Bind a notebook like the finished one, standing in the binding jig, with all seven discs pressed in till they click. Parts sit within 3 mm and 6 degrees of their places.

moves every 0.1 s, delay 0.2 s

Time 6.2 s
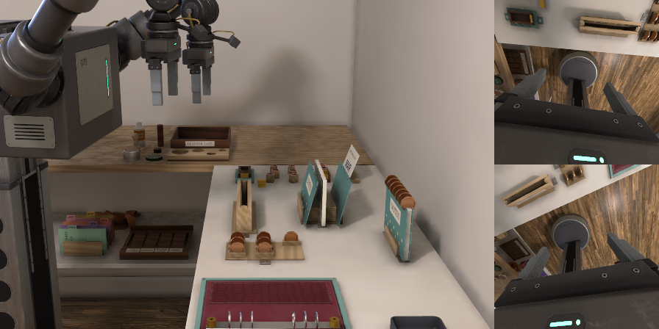C517 R455562579500600500485500401110e438489519 L470574647500600500486500401110e477497708

hold
B500500495
B500500483
B500500466
R499500498 B500500450
L499500497 B500500437
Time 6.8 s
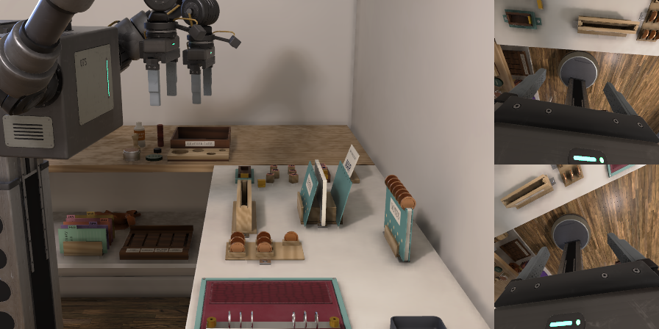C517 R454562578500600500482500402110e436489518 L470574644500600500483500401110e478497706

B500500430
R499500499 B500500428
B500500429
B500500436
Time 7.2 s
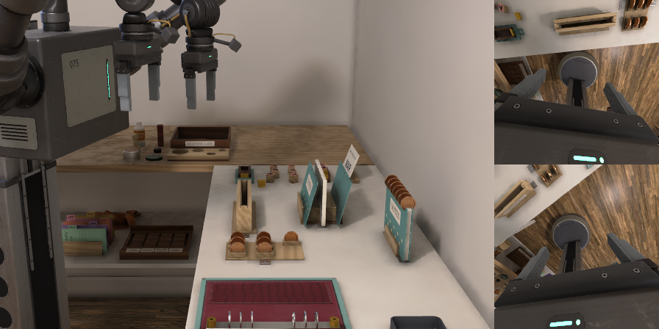C517 R443562563500600500465500406110e416489509 L471574626500600500466500406110e489497688

B500500446
B500500461
B500500478
R501500502
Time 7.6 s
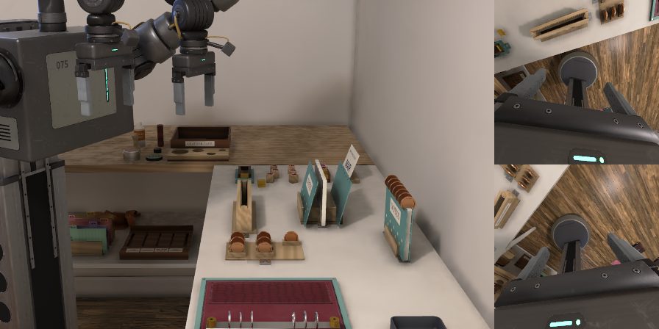C517 R431562553500600500451500413110e392490503 L468574611500600500451500413110e497497665

R502499502 L501500502
R502499502 L501500502
hold
hold
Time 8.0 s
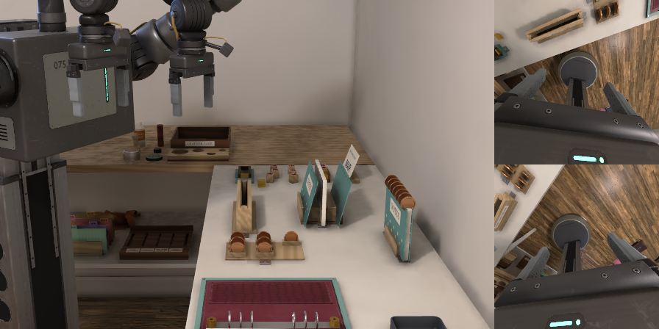C517 R428562552500600500447500415110e387490503 L468574608500600500448500415110e499497661

hold
L506502501500495500496e499497505
L513505503500490500490e497494510
L520507504500484500500e496491514
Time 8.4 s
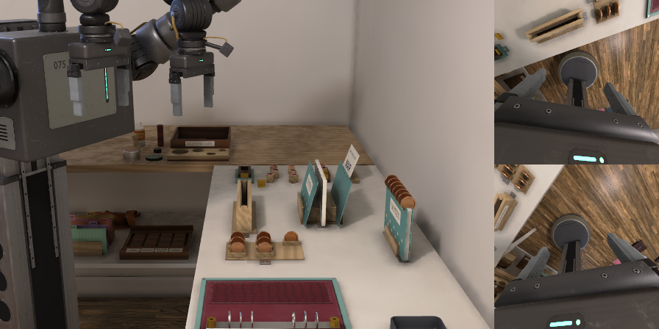C517 R428562551500600500447500415110e388489503 L468574608500600500448500414110e499497661

L524508504500481500483e496491515
L526509504500479500500e500497513
L526510504500479500494e502500511
L526509504500479500500e505504510
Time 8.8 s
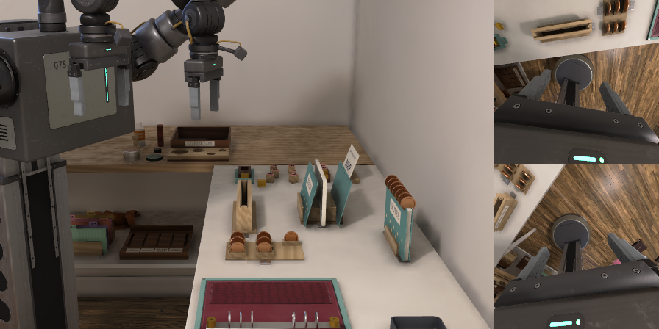C517 R428562552500600500447500415110e388489503 L476577609500600500468500405093e497494665

L527509505500479499493
L526509505500479499500
L526509504500480500494e505506508
L526509504500480500500e504505507
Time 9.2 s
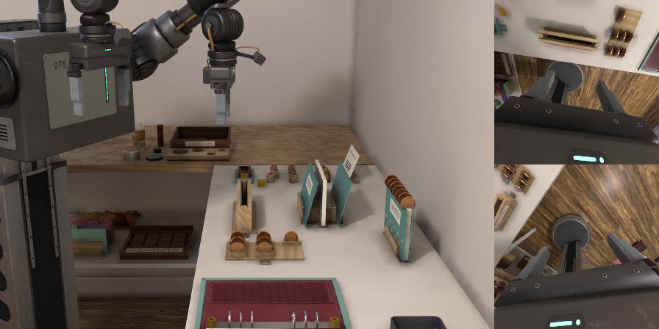C517 R428562552500600500447500415110e388489503 L486581611500600500497500400080e499495669

L526509504500479499493e505506507
L526510505500479499500e508510506
L526510504499479500494e508511506
L526510505500479500500
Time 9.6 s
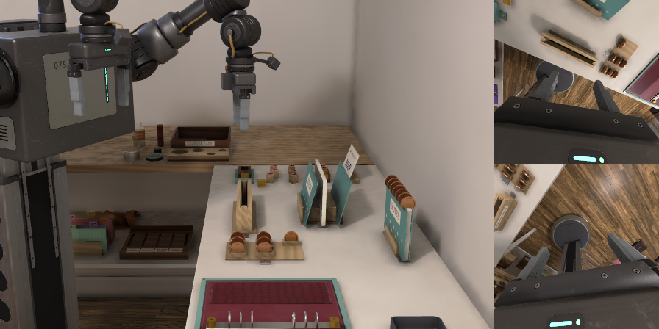C517 R428562552500600500447500415110e388489503 L496585612500600500525500403067e501498672

L526509504500479500493
L526509504500479499500
L526509504500480499494
L526510505500480499500
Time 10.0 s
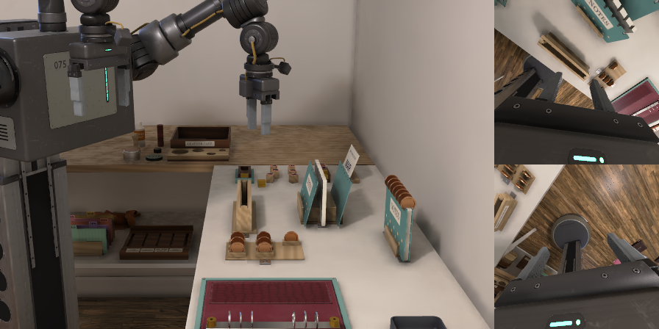C517 R428562552500600500447500415110e388489503 L506588614499600500548500412054e504502674

L526509505500479500493
L526510505500479500500
L526509504500479500494
L526509504500480499500
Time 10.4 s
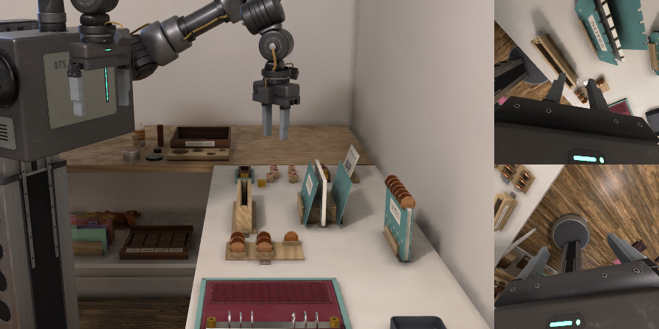C517 R428562552500600500447500415110e388489503 L517592616500600500574500432041e507507675

L526509504500479499493
L526510504500479499500
L526510504500479500494
L526509504500479500500
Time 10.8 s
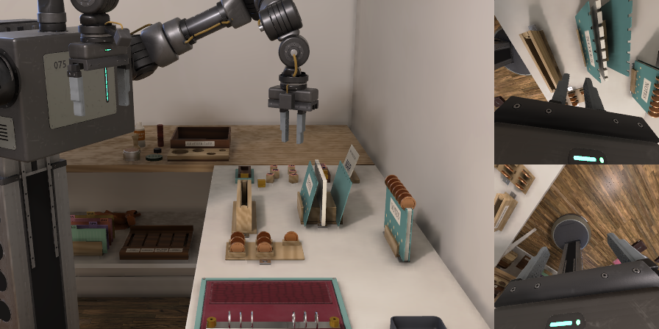C517 R428562552500600500447500415110e388489503 L526595618500600500588500452028e509511675

L525510504500479500494
L523511504500480499500
L519513504500482499500
L515514503500486499500
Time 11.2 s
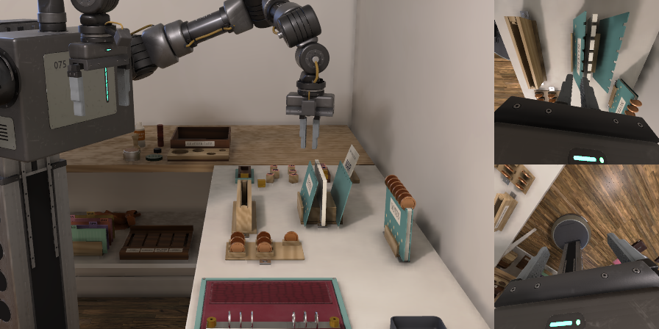C517 R428562552500600500447500415110e388489503 L537600619499600500599501483016e511516673

L512517502500490500500
L509520501
L505522501500499500497
L502514500500500499497
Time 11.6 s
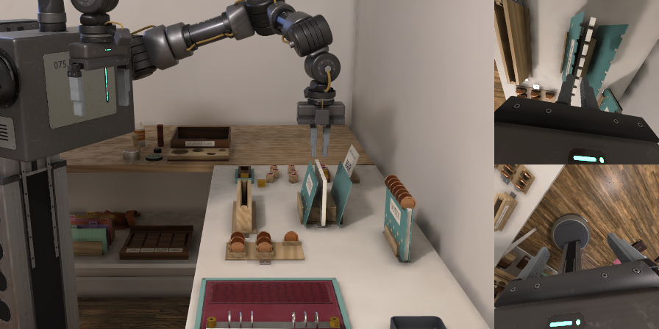C517 R428562552500600500447500415110e388489503 L543606621500600500600500501016e513521671

L501506500499500499497
hold
hold
hold
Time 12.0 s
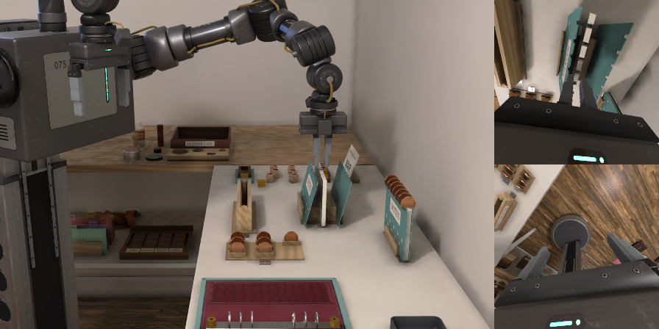C517 R428562552500600500447500415110e388489503 L545611621500600500600500501013e514524671

hold
L499503505
L498506510500501500500
L499508509
L501507504e500500501
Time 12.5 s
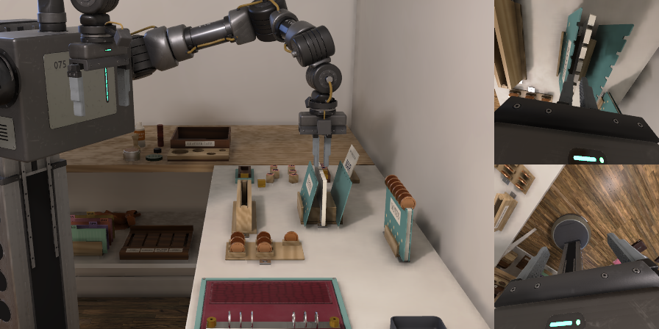C517 R428562551500600500447500415110e388489503 L544611621500600500600500501013e514525672

L502507500
L503507499
L501509499
L499512500
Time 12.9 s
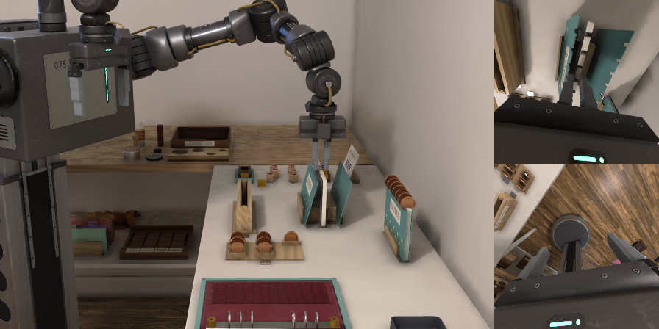C517 R428562552500600500447500415110e388489503 L544614623500600500600500500013e514525674

L498511501
L498506501
L499502500
hold
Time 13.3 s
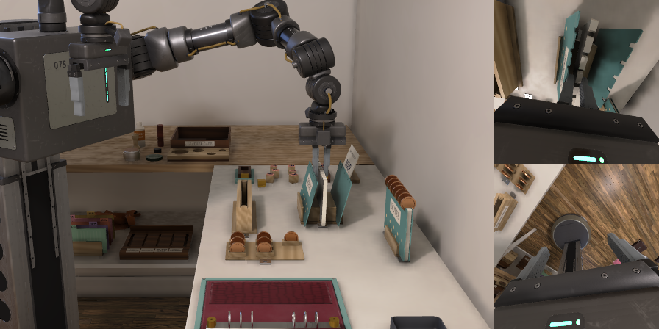C517 R428562552500600500447500415110e388489503 L545619623500600500600500500013e515528673

hold
L500500500500500500487
hold
hold
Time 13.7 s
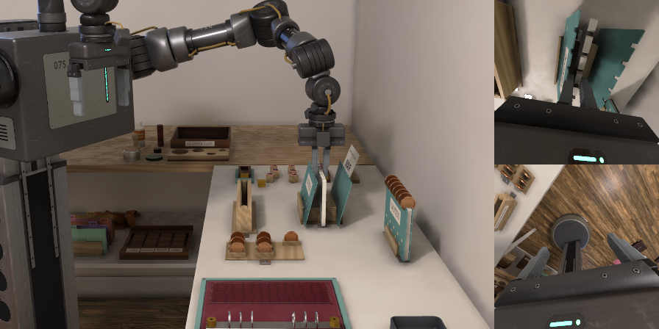C517 R428562552500600500447500415110e388489503 L544619623500600500600500500013e515528673

hold
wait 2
L500486500
L500470500
L499453500
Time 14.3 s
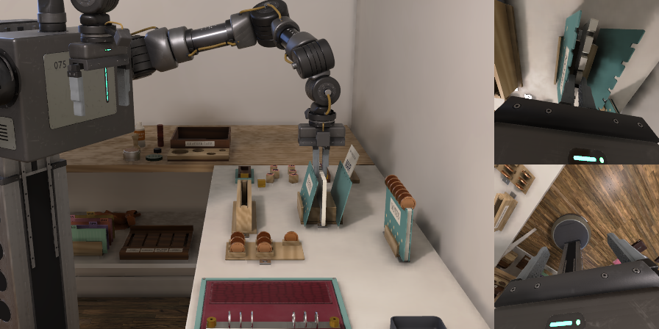C517 R428562552500600500447500415110e388489503 L544619623500600500600500500009e515528673

L498445500
L497440499e484458496
L495444499e483459495
L484457499e484465500
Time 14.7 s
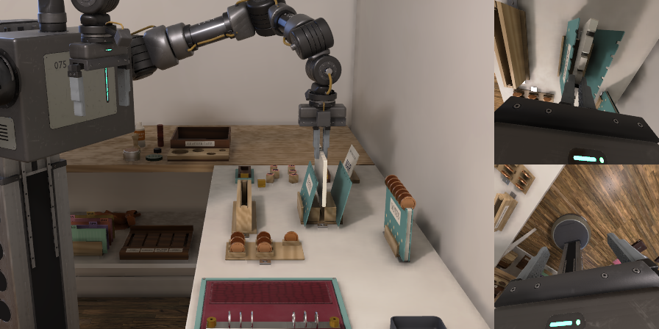C517 R428562552500600500447500415110e388489503 L544604623500600499600500500009e512519674

L471473498e487474508
L456491497e491483513
L447501497
L441508496
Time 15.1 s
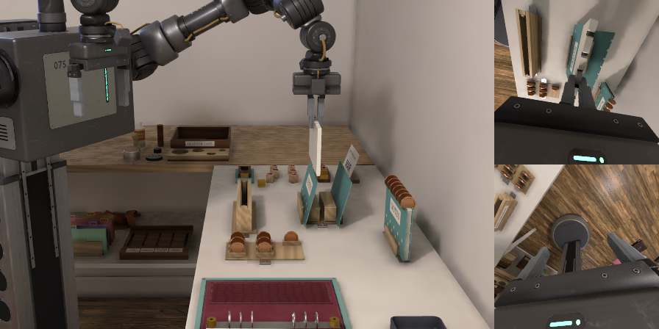C517 R428562551500600500447500415110e388489503 L538587623501600500600499500009e506506675

L441510496500500501500
L442512495
L444513495
L456518496
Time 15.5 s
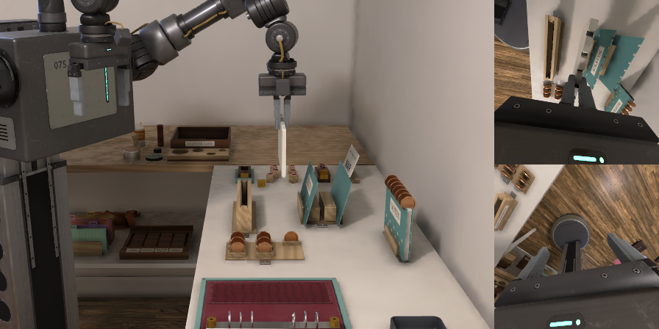C517 R428562552500600500447500415110e388489503 L517588621501600500600499500009e505504680

L468524498e504508489
L482526499
L491524499
L497515499
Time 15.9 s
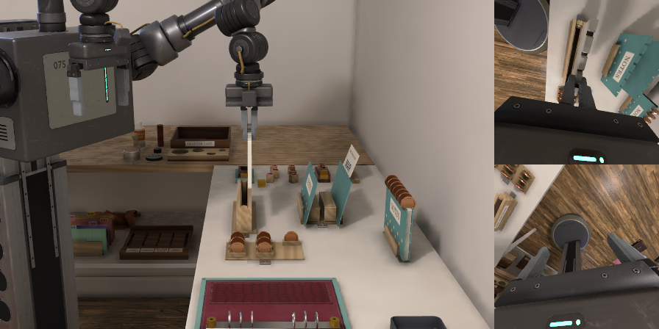C517 R428562552500600500447500415110e388489503 L499595620500600500600500500009e506506678

hold
L500500500
hold
hold
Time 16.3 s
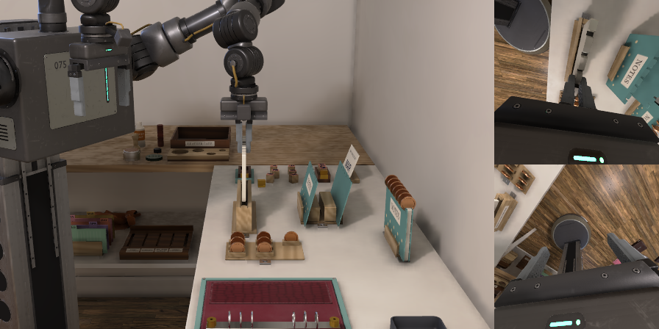C517 R428562552500600500447500415110e388489503 L497602619500600500600500500009e508509675

hold
L500501500
L500504501
L500508501500500499500
L500512500
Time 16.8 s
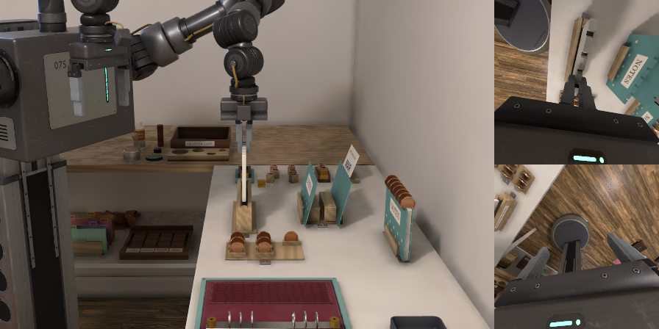C517 R428562552500600500447500415110e388489503 L497602619500600500600500500009e508509675

L499519500
L500526500
L500530501
L500528501
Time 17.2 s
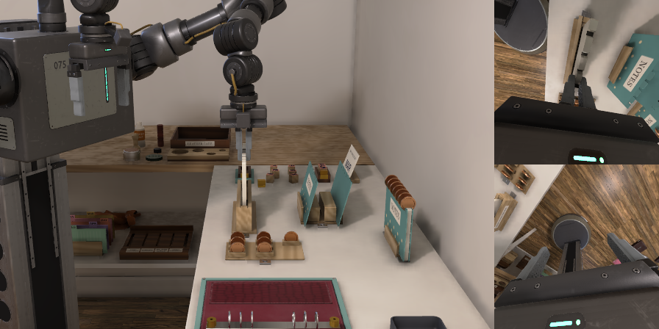C517 R428562552500600500447500415110e388489503 L497608619501600500600499500009e509512674

L500520501
L499512500500500500500
L500505500
hold
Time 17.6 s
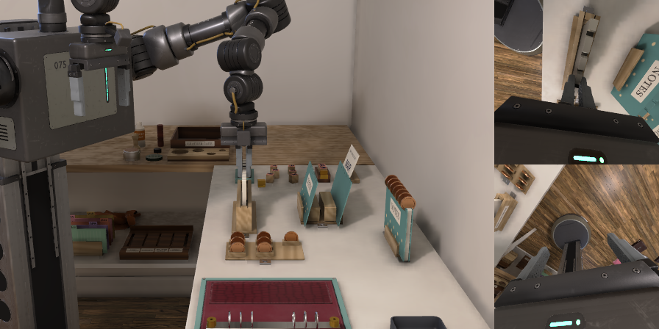C517 R428562551500600500447500415110e388489503 L497618619501600500600499500009e512520672

hold
hold
L500500501500500500513
hold
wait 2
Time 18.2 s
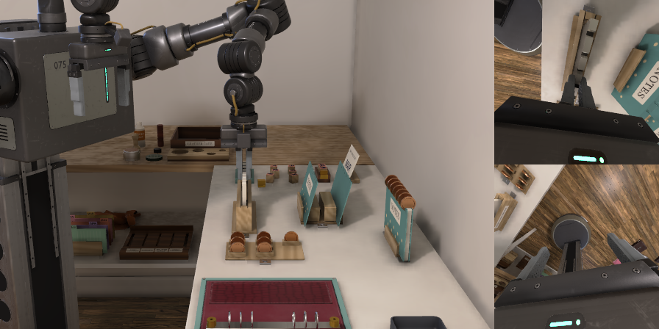C517 R428562552500600500447500415110e388489503 L497619619501600500600499500009e513521671

hold
hold
L499488500e496488502
L501476500500500500503
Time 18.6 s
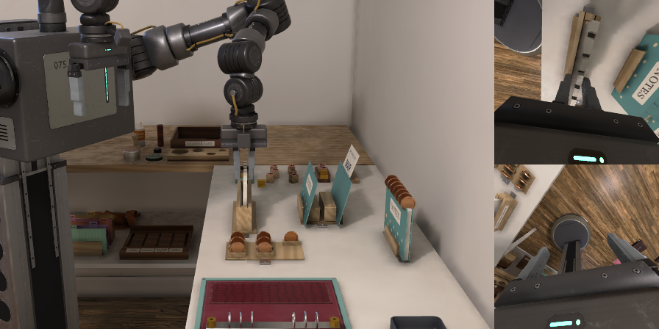C517 R428562552500600500447500415110e388489503 L497619620501600500600499500022e513521671

L506470500
L514475501500500500512
L528485503
L541495504500500500510
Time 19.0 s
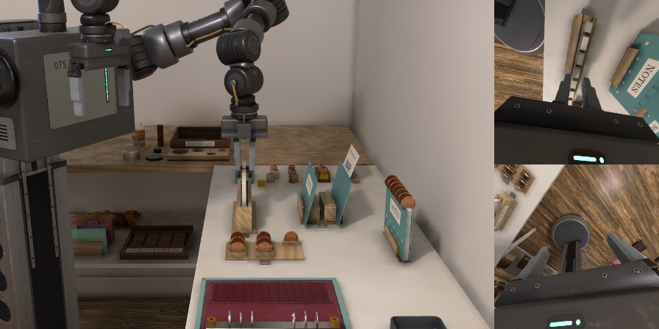C517 R428562552500600500447500415110e388489503 L498612620501600500600499500024e511516673

L550502505
L553504505500500500509
L551504505e502505500
L547504505501500500503
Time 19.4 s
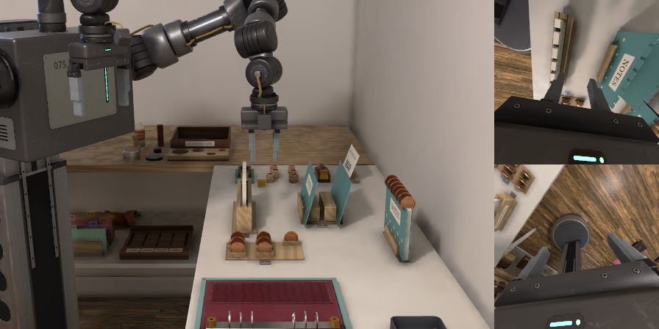C517 R428562552500600500447500415110e388489503 L512608621500600500600500500044e511515678

L538503504
L527502503
L514501501
hold
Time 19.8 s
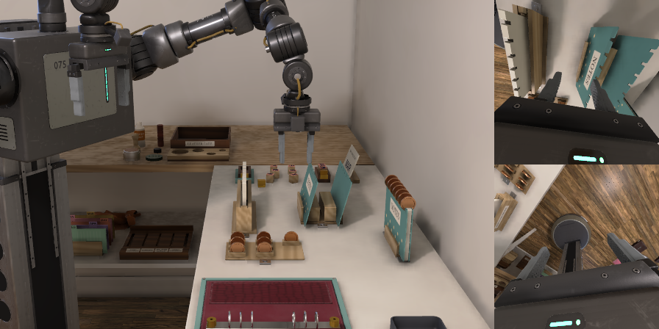C517 R428562552500600500447500415110e388489503 L530610623500600500600500500056e512518677

hold
hold
hold
hold
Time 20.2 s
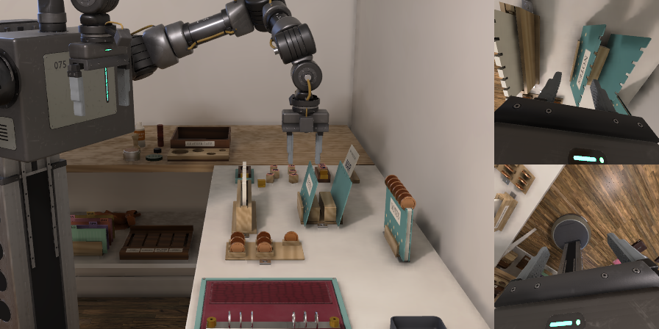C517 R428562552500600500447500415110e388489503 L534610623500600500600500500056e512518676

L501506500
L501512500
L501514500
L500512499
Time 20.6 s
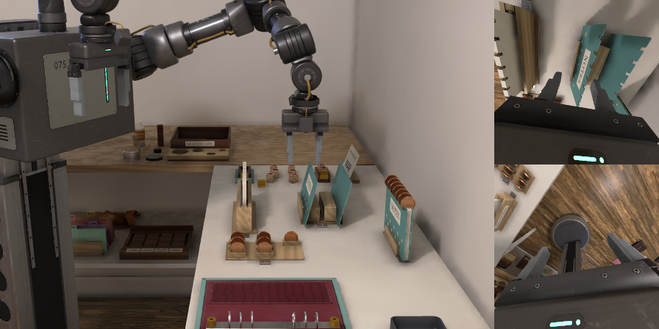C517 R428562552500600500447500415110e388489503 L534611623500600500600500500056e512518676

L500507499
L500504500
hold
hold
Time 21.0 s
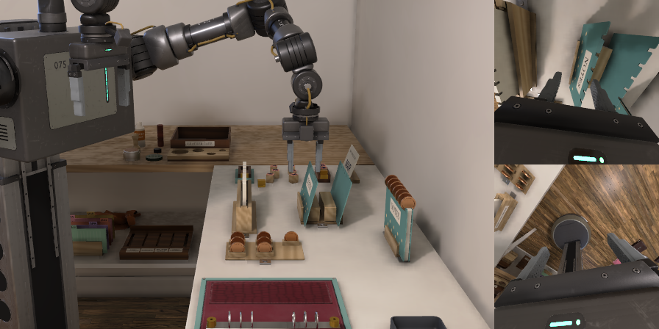C517 R428562552500600500447500415110e388489503 L534615623500600500600500500056e513521676

hold
L500500500500499500460
L500500500500499500460
L499499500500500500460
L499499500500500500460
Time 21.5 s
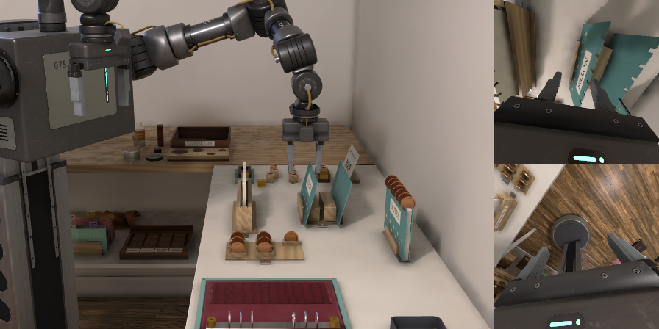C517 R428562552500600500447500415110e388489503 L534616623500600500600500501056e513522676

L500500500500500500463
hold
L500500500
hold
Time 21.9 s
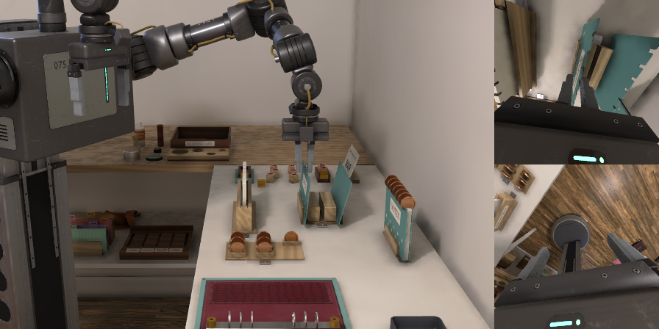C517 R428562552500600500447500415110e388489503 L534616623500600500600500501016e513522676

hold
hold
L500486500
L500471500
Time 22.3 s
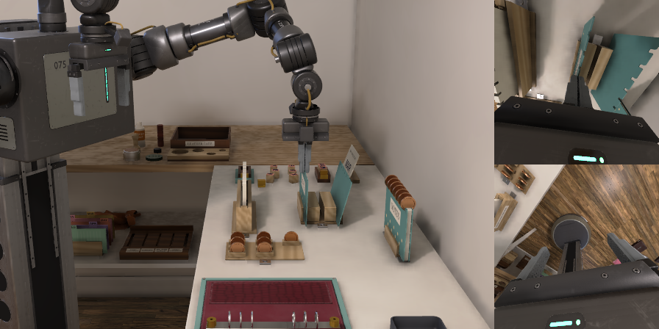C517 R428562552500600500447500415110e388489503 L534616623500600500600500501001e513522676

L500453500
L498445500
L494442499e484464503
L487445499
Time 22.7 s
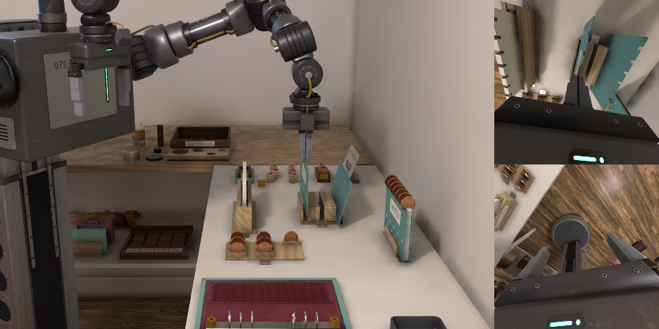C517 R428562552500600500447500415110e388489503 L534606623500600500600500501001e511516677

L473457498
L459471497e483473508
L448486496e485478508
L441494496e489484506
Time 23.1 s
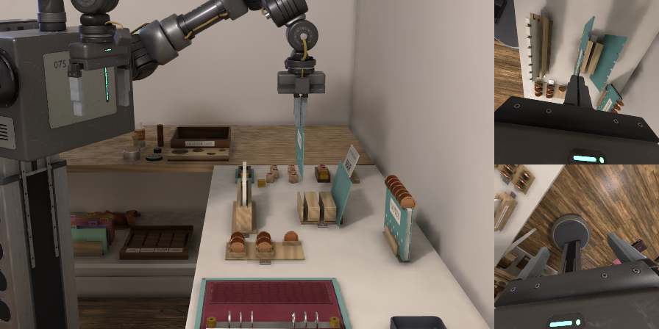C517 R428562552500600500447500415110e388489503 L529585623500600500600500501001e505503679

L439499495500501501500e494491503
L442501495
L452505496
L463510497
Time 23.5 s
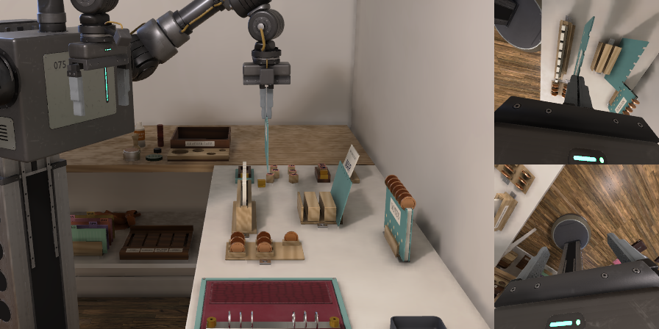C517 R428562552500600500447500415110e388489503 L508581621501600500600499501001e500496681

L481522498
L495532499
L504534499
L506529500
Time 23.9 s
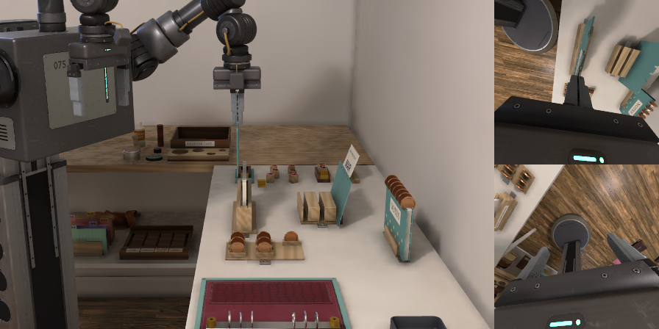C517 R428562552500600500447500415110e388489503 L493585620501600500600499500001e501497678

L504516500
hold
hold
hold
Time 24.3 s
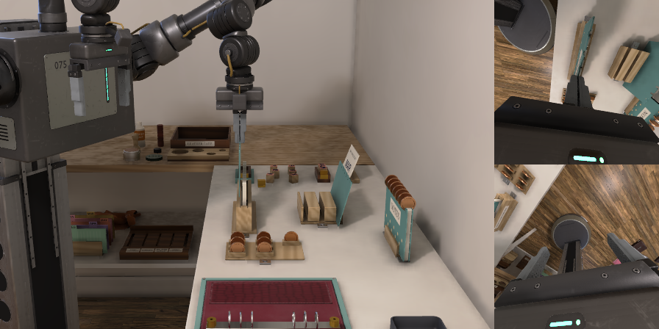C517 R428562552500600500447500415110e388489503 L494596620500600500600500500001e505504676

hold
hold
L503503499500500499500
L505506499
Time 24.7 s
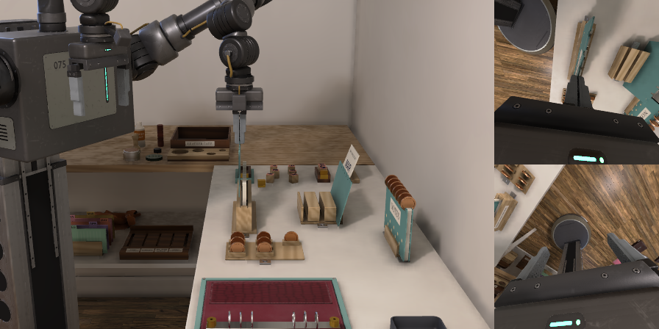C517 R428562552500600500447500415110e388489503 L494596620500600500600500500001e505504676

L504509499e502503496
L502511500e502504497
L500513500
L499515500
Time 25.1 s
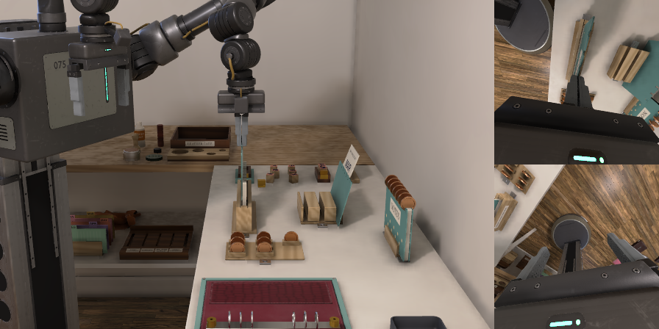C517 R428562552500600500447500415110e388489503 L496598619501600500600499500001e506505675

L499520500
L499530500
L501539500
L503540501
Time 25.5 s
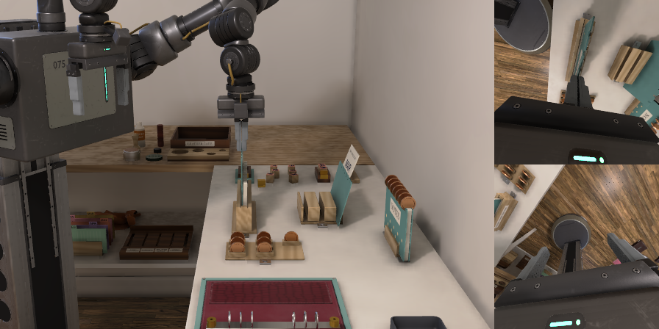C517 R427562552500600500447500415110e388489503 L495601619501600500600499500001e507507674

L502520501
L498506501
L499503500
hold
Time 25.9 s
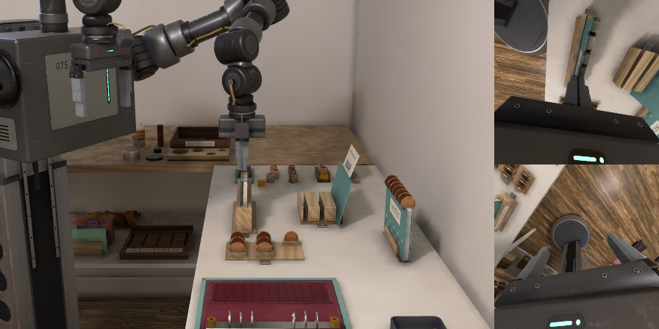C517 R429563551500600500447500415110e388490503 L496613619500600500600500500001e510515671

hold
hold
hold
L500499501500500500513
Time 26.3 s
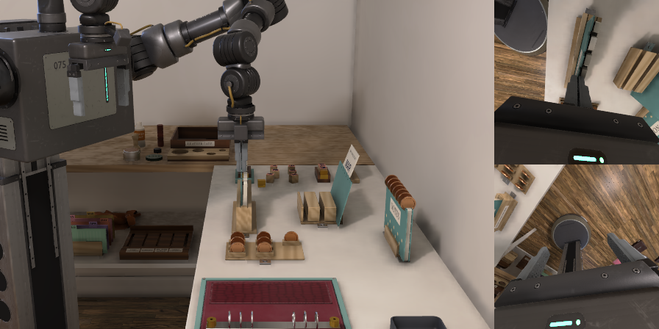C517 R428562551500600500447500415110e388489503 L495614619500600500600500500001e510515671

hold
hold
hold
L499500500
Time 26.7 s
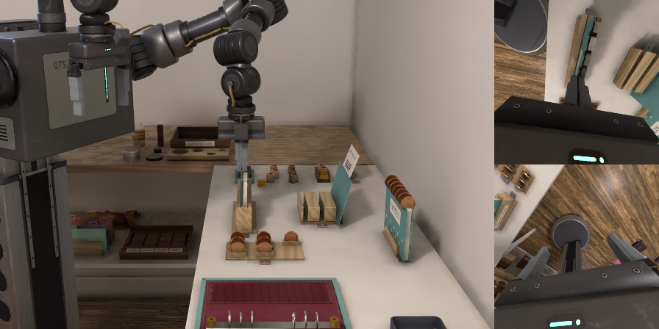C517 R428562552500600500447500415110e388489503 L495614619500600500600500500007e511515671

hold
hold
hold
L502491500
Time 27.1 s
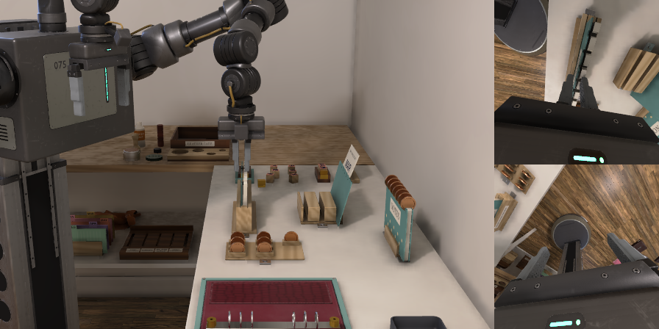C517 R428562552500600500447500415110e388489503 L495614619500600500600500500014e511515671

L506483501500500500506
L518483501e496488510
L531492502500500500514
L545499503
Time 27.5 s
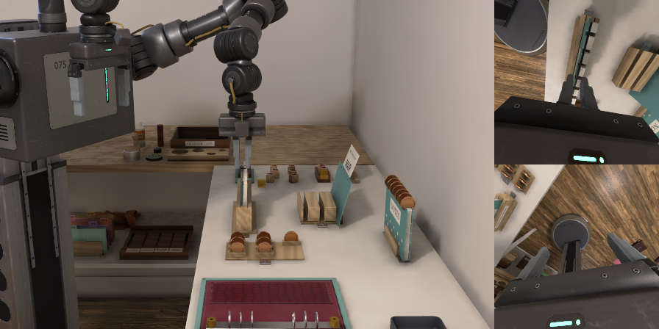C517 R428562552500600500447500415110e388489503 L496611619500600500600500500014e510513672

L554502504500500500509
L559502504
L559502505500500500508
L559501505
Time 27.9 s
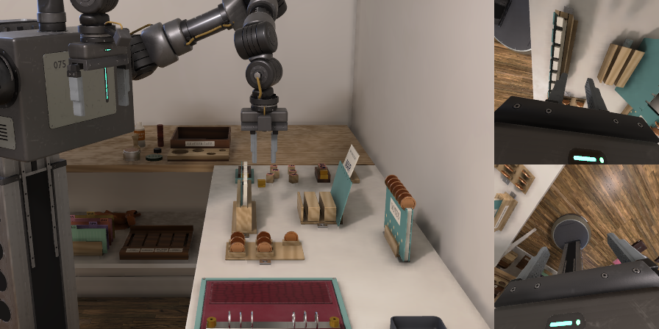C517 R428562552500600500447500415110e388489503 L512609620500600500600500500037e510514676

L559501504500500499508e504512492
L558502504e504513486
L555502503500500499503
L544501502
